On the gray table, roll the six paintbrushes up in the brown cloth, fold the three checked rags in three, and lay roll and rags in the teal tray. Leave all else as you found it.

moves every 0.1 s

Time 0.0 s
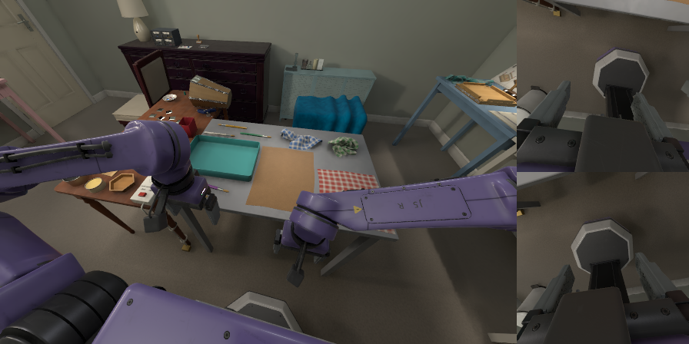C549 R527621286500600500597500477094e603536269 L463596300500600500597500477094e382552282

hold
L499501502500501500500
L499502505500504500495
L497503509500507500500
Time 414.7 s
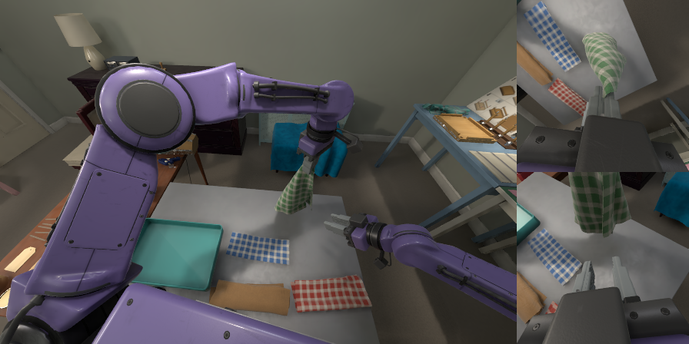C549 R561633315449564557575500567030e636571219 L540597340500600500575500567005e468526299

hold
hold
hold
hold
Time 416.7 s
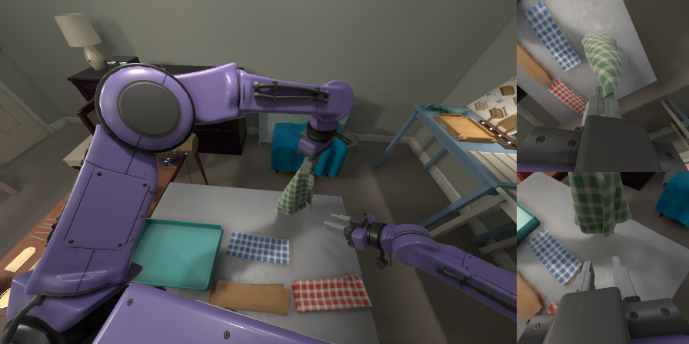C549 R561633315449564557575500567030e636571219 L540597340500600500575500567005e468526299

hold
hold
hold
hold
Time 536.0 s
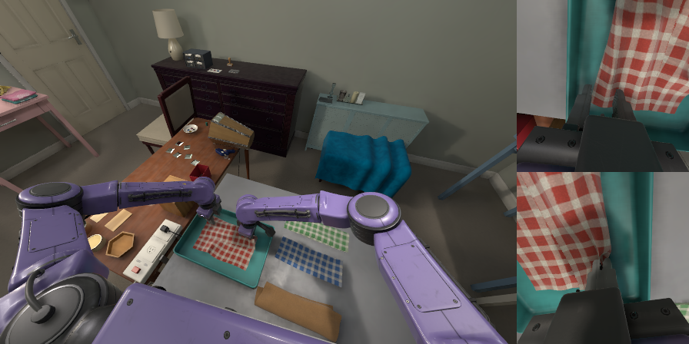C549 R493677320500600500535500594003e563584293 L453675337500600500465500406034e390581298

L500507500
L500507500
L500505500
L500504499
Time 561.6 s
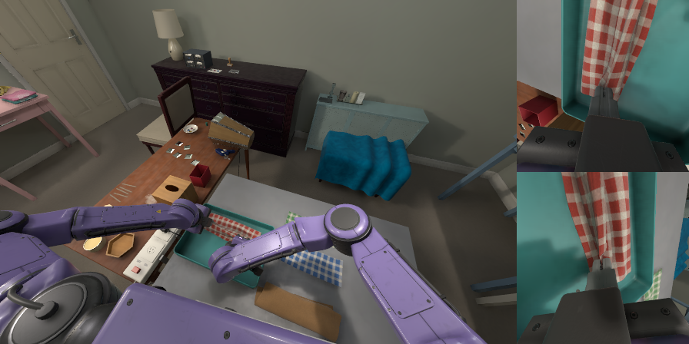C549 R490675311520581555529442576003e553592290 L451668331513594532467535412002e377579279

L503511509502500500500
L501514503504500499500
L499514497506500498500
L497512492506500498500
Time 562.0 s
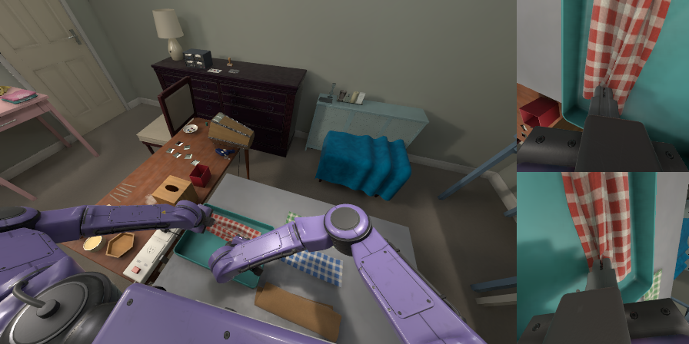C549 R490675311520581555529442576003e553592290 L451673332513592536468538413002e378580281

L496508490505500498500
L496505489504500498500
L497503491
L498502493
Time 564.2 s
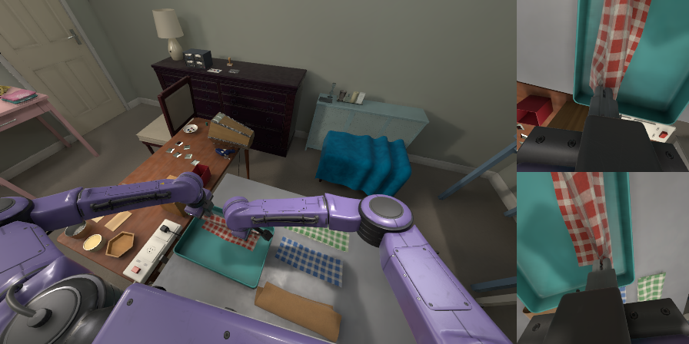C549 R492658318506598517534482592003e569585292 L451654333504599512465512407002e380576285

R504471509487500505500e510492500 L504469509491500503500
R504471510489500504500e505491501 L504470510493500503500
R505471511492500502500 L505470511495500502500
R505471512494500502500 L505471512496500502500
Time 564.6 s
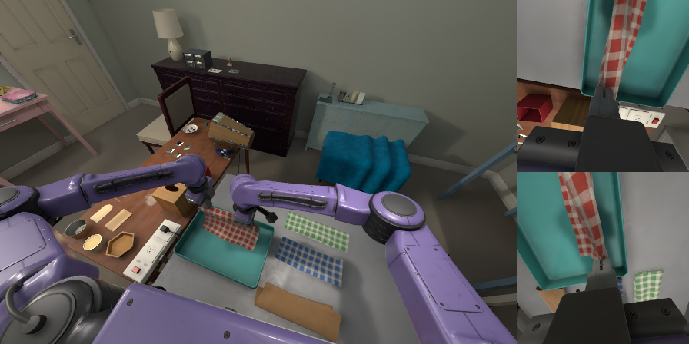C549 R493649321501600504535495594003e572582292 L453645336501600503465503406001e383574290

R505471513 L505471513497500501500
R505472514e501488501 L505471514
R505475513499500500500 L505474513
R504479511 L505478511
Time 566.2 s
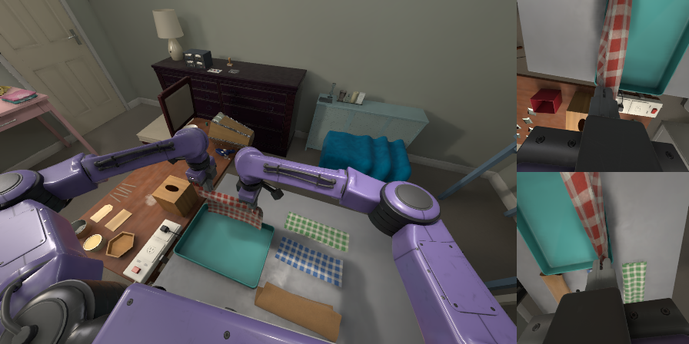C549 R496633329500600500535500594003e572574293 L456628344500600500465500406001e387569295

hold
hold
hold
hold
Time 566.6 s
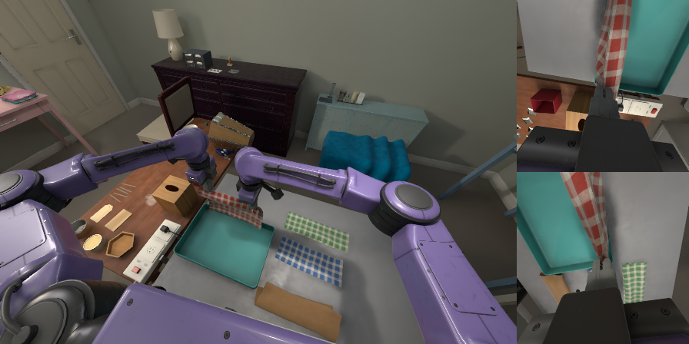C549 R496633329500600500535500594003e572574293 L456628344500600500465500406001e387569295

hold
hold
hold
R500502500 L501503500
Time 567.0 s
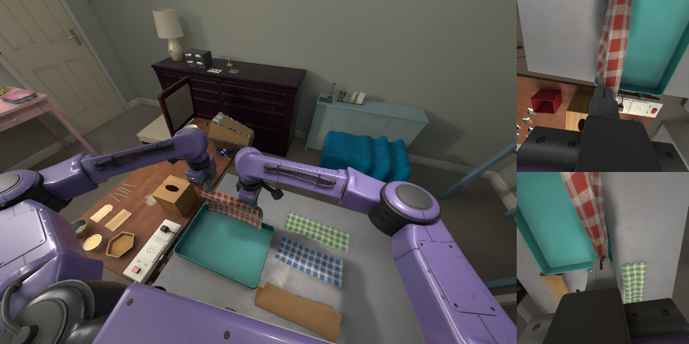C549 R496633329500600500535500594003e572574293 L456628344500600500465500406001e387569295

R501506501 L501506501
R501511502 L501511501
R501515502 L501515501500500501500
R500519499e500513499 L500519499
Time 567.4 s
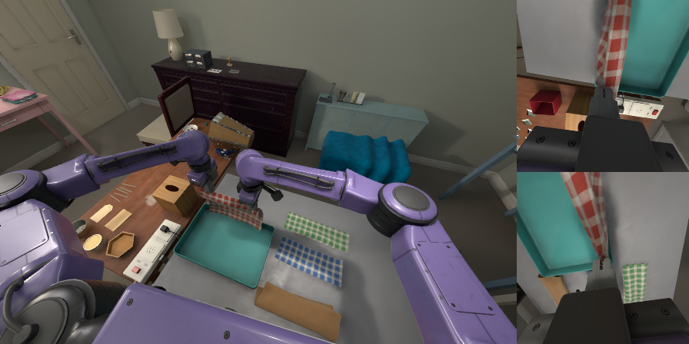C549 R496636329500600500535500594003e572576293 L456632344500600500465500406001e387570296

R498521496e499514499 L499522495
R496522491e499513499 L497522490
R495520487e499512499 L495521486
R494518484 L493519483
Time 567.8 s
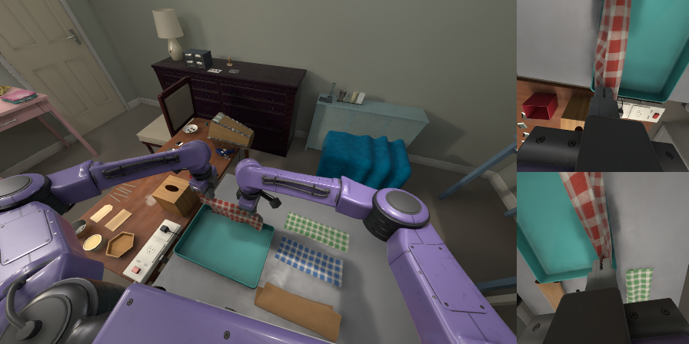C549 R495644327500600500535500594003e572580293 L455639342499600500465500406001e387572295

R494515483 L493517482
R494514483 L493517481
R494514482 L493517481
R494515482 L493517481
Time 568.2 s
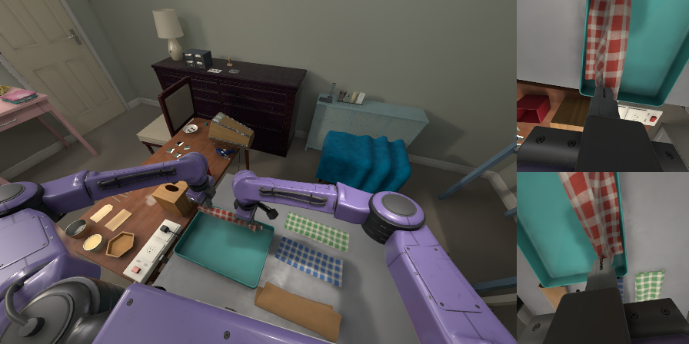C549 R493649321500600500535500594003e571583292 L452645335499600500465500406001e383574291

R493514482e498508499 L493517481
R493514482e497509499 L493516481
R493513481e499510498 L493516480
R493513481 L492516480
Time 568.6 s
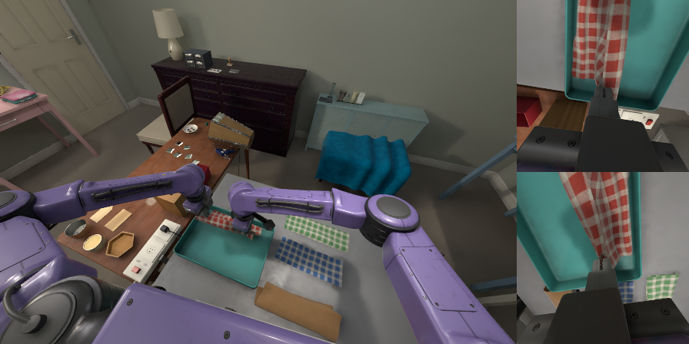C549 R491654314500600500535500594003e571586292 L450651328499600500465500406001e381575286

R493513481 L493515480
R493513480 L493515480
R493513480 L493515480
R493513479 L492515480
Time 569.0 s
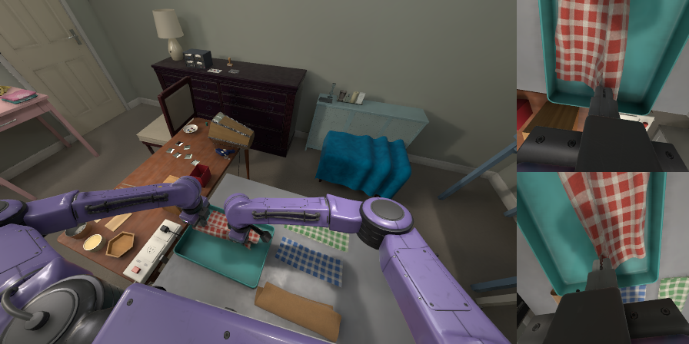C549 R488659308500600500535500594003e569588292 L448657322500600500465500406001e378576282

R493513480e496510498 L492516479
R493513481 L493516480
R493514482501500500500 L493517481
R494516484502500500500 L494518483501500499500
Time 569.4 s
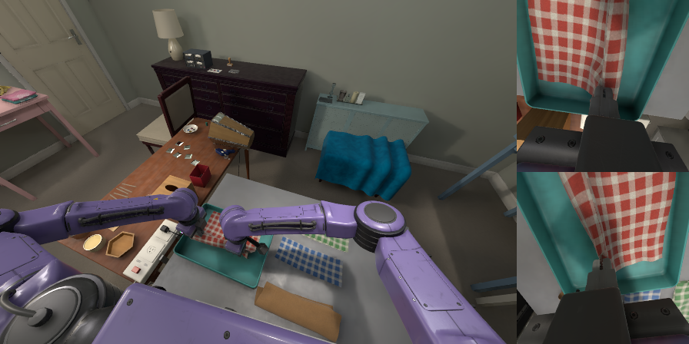C549 R486663302500600500535500594003e567591291 L445662315500600500465500406001e376577278

R495517486503500499500 L494519484502500499500
R495518487 L494519484503500499500
R495517487503500499500e491508498 L494519484503500499500
R496516488e493510497 L494517486503500499500
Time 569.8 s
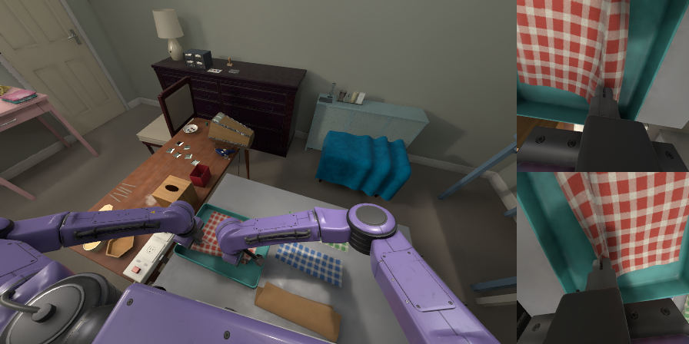C549 R484670296501600503535496594003e564593291 L443669309501600503465503406001e375577274

R497513490502500499500e493507498 L496515488503500499500
R498510492502500499500e495506498 L497511491
R498508494 L498508493501500499500
L498504496
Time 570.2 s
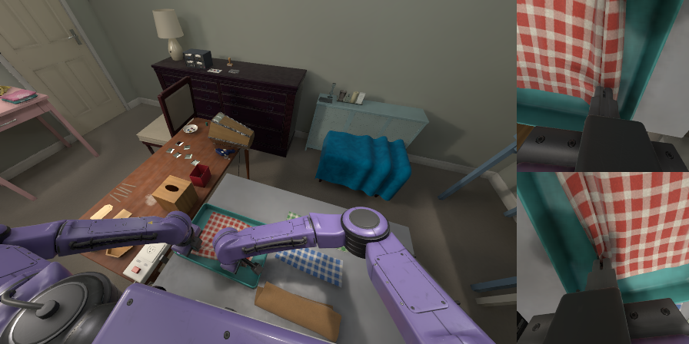C549 R483674293502600506535493594003e562595290 L441674305502600506465506407001e374577272

L499502498
hold
hold
hold
R500500500500500500510 L500500500500500500510
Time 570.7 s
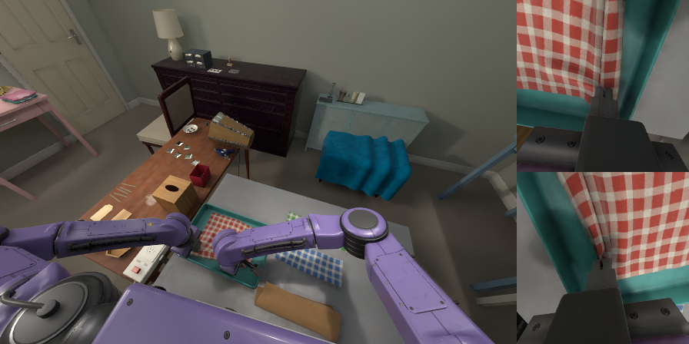C549 R483674293502600506535493594003e562596290 L441674305502600506465507407001e374577271

R500500500500500500504 L500500500500500500505
hold
hold
R500500500500500500497
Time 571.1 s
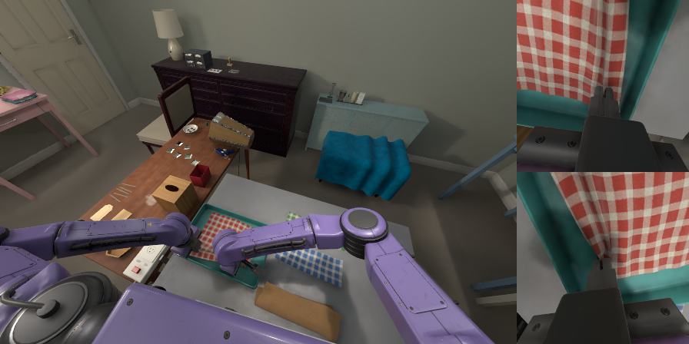C549 R483674293502600506535493594003e562596290 L441675305502600506465507407003e374577271

hold
R500499500500500500507 L501499500500500500506
hold
hold
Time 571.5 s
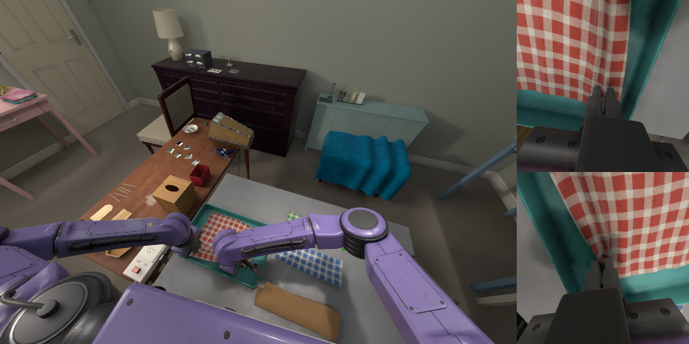C549 R483674293502600506535493594008e562595290 L441674305502600506465507407008e374577271

R501500500500500500497
hold
R500500500500500500506
hold
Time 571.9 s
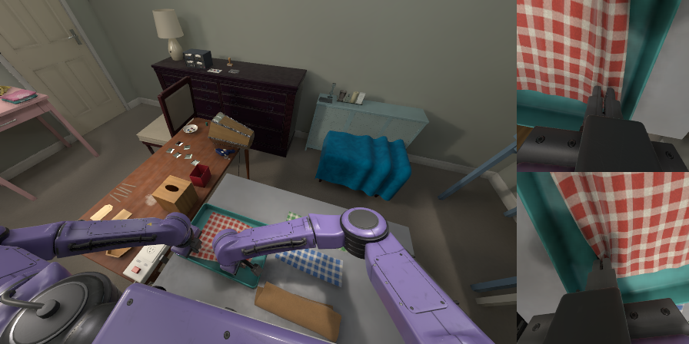C549 R483674293502600506535493594007e562595290 L441674305502600506465507407008e374577271

hold
R500499500500500500508 L500499500500500500507
R500497500 L500498501
R500495500500500500506 L500495501500500500511
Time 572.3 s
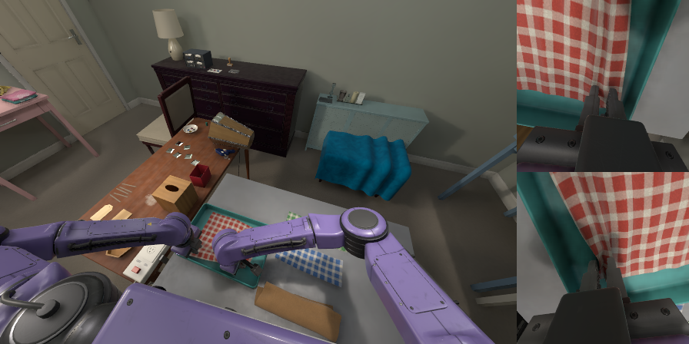C549 R483674293502600506535493594015e562595290 L441674305502600506465507407015e374577271

R501489500 L501490502
R501483500500500500506 L502485503500500500506
R502481503499500501500 L504483508500500501500
R504482507498500501505e509493502 L506484512498500501505
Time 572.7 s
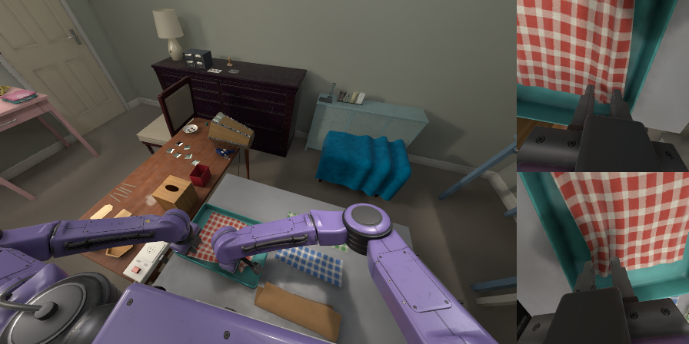C549 R483669293502600506535493594027e563592291 L442670306502600506465507407027e374577270

R507488511497500501500e512499500 L508489517497500501500
R509493515496500501504 L509493521496500502504
R510498517496501501500 L510497522496500502500
R510501518497500501503 L510499523497500501503
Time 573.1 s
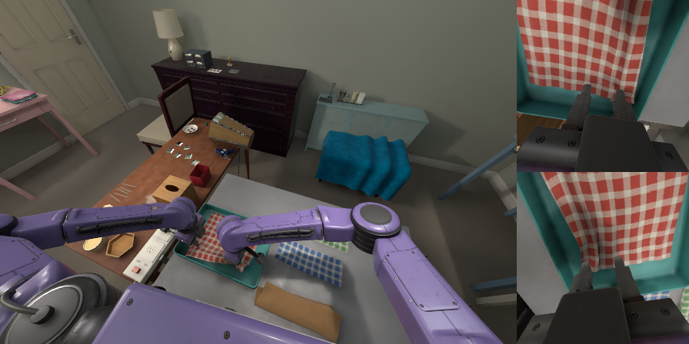C549 R486666297501600502535498594036e567591291 L445667313500600502465502406036e376577277

R511504519498500501500 L510502523e511506521
R511505519 L509504522
R510506517 L509504519
R508505515500500500503 L508504517500500500504
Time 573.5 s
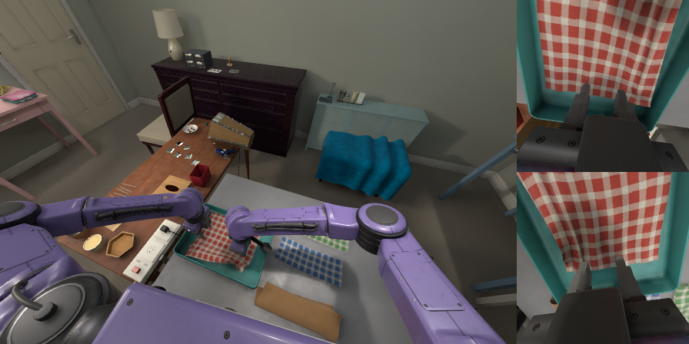C549 R489667304500600500535500594039e570592291 L448668321500600500465500406039e380579284

R506504512e504504498 L506503513
R505503509 L504502510
L502501506
hold
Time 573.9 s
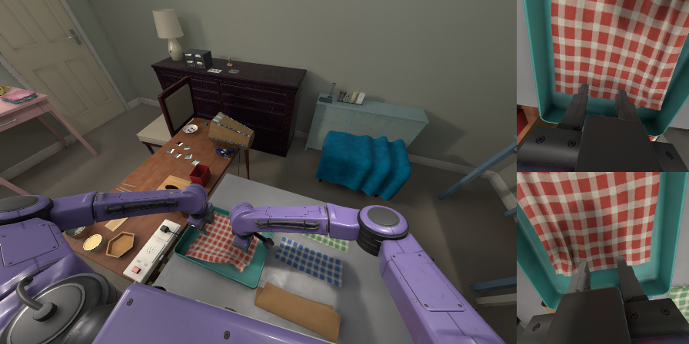C549 R491669308500600500535500594042e571593290 L450669325500600500465500406043e382580288

hold
hold
R500502500 L500502499
R500504500 L500504500
R500508500 L501508500
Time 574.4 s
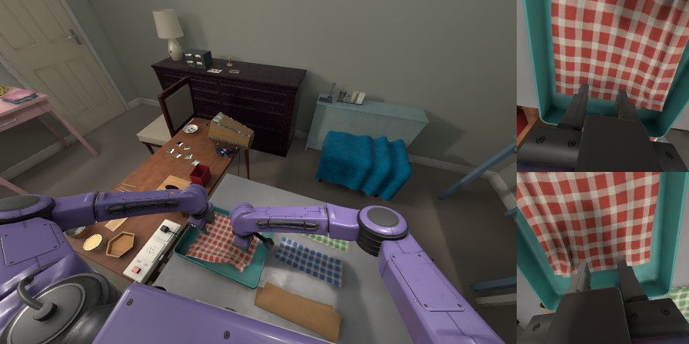C549 R491670308500600500535500594042e571594290 L450670325500600500465500406043e382580288

R500510500 L501510500
R500512500 L500512500
R500512500 L500511500
R500510501 L500510500
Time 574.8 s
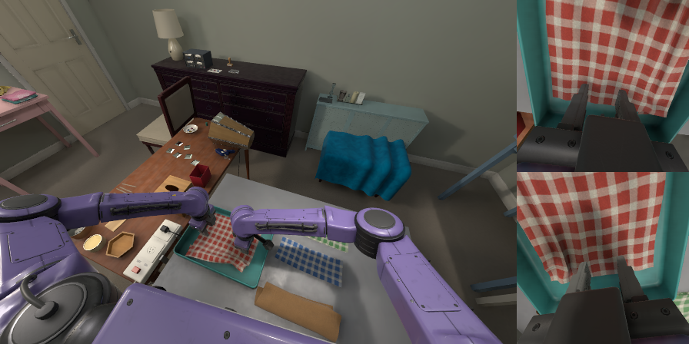C549 R491674308500600500535500594042e570595290 L450674325500600500465500406043e383581289

R500508501 L501508500
R500507500e500507498 L500508500
R500508500 L500508500
R501508500 L500508500
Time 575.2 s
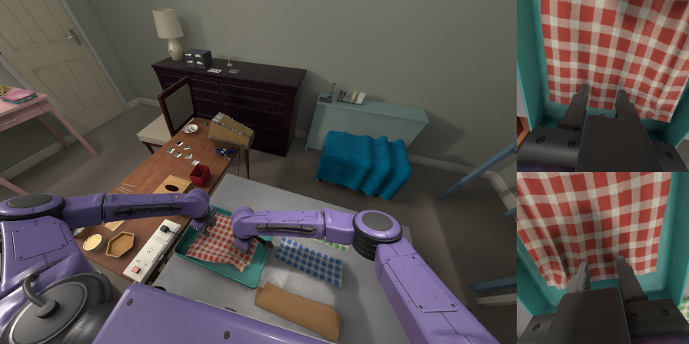C549 R491676308500600500535500594042e569597289 L450676325500600500465500406043e384582290

R500507500 L500507500
R500505500 L500505500
R500503500 L500503500
hold
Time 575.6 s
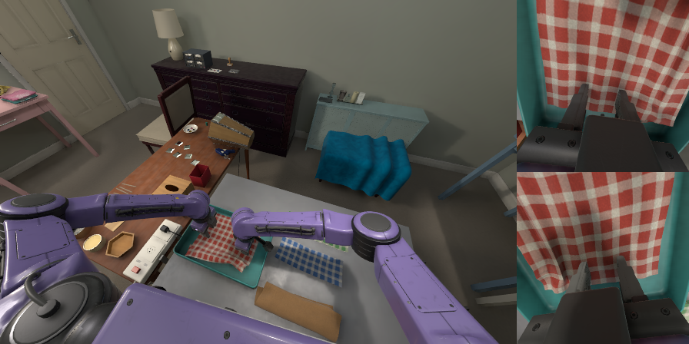C549 R491678308500600500535500594042e569598289 L450678325500600500465500406043e385582291

R500501499
hold
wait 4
R500501500 L500501500
L500503500
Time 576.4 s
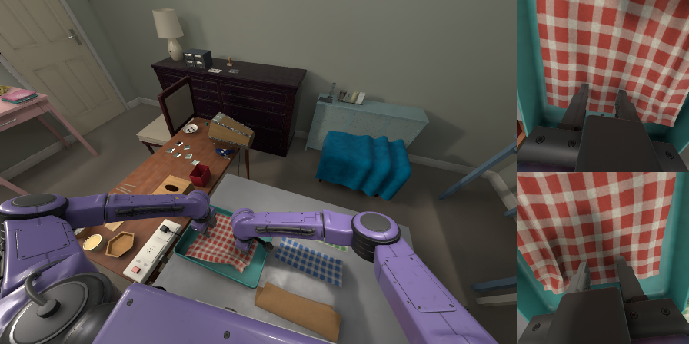C549 R491678308500600500535500594042e569598289 L450678325500600500465500406043e385582291

R500502500 L500504500
R500501500500500500494 L501504500500500500494
R501502500
hold
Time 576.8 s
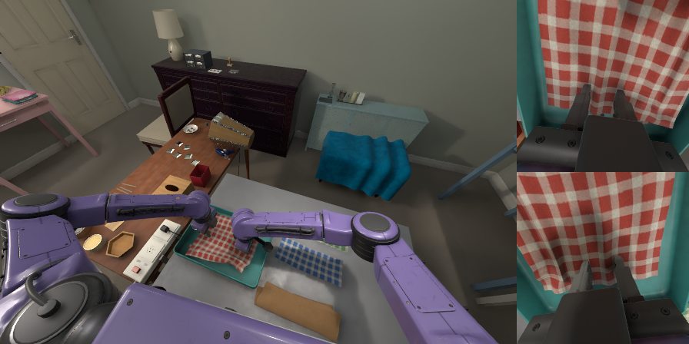C549 R491678308500600500535500594036e569598289 L450679325500600500465500406037e385583292

L500503500
R500502501500500500495 L500503500500500500493
R500503501
R500503501500500500494 L500503500500500500495
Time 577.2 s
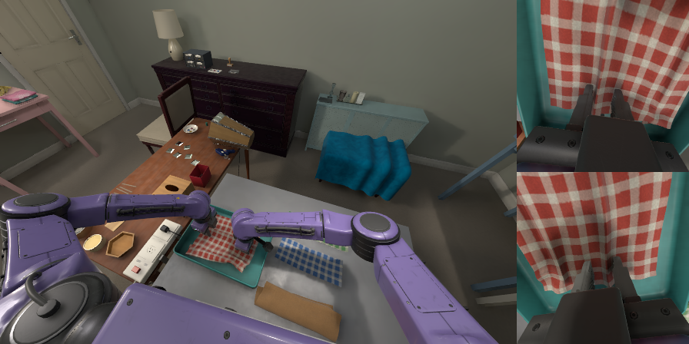C549 R491678308500600500535500594025e569598289 L450679325500600500465500406025e385583292

hold
R501502501500500500495 L499502500500500500495
hold
R501502501500500500494 L500503500500500500494
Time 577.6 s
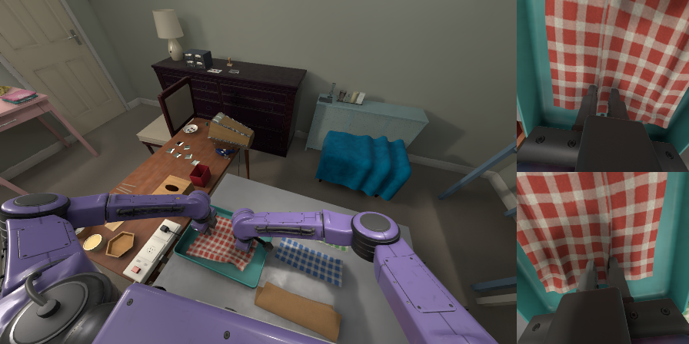C549 R491678308500600500535500594015e569598289 L450678325500600501465500406015e385583292

hold
R500503500500500500495 L500503500500500500495
hold
R500502500500501500497 L499503500499500500496
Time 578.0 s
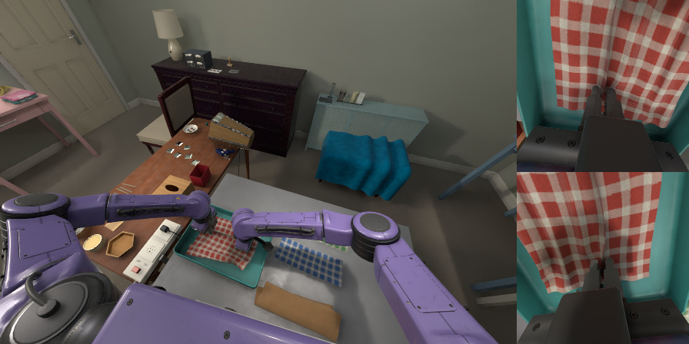C549 R491678308500600500535500594004e569598289 L450679325499600501465501406005e385583292

hold
R500503500
R500503500500500500495 L499503500500500500500
hold
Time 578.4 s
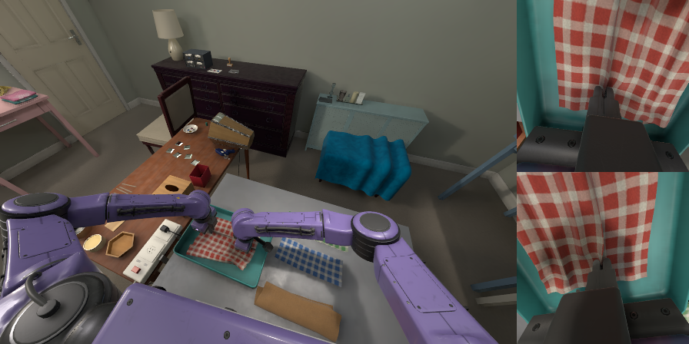C549 R491678308500600501536500593002e569598289 L450679326500600500465500406004e385583292

R500502500
hold
R500503500
hold
hold
hold
R500502500
hold
R500503500
hold
hold
hold
hold
R500502500
hold
R500503500
hold
hold
hold
hold
R500502500
hold
hold
R501503500
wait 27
R500502500500500500504 L499503500500500500497
